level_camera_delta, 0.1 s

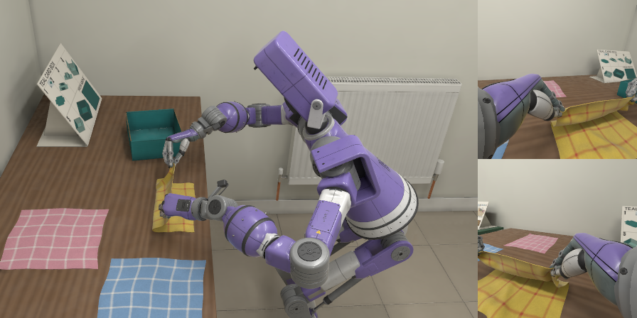R -173 952 1443, -20 78 -59, -95 -31 -9, 0, tips 15 42 125, 23 49 125, 6 50 127, -12 47 122. L -151 953 1206, -30 72 62, 95 31 9, 0, tips 13 -44 124, 22 -47 125, 4 -48 125, -13 -47 122. Base. Camera 1051, 3 54 84, 100 -6 0

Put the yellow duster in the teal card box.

R513510502501501509501t504536482i495480490m499487493r500500500 L512510501496499508500t506469483i496518491m501510495r500499500 B500500500
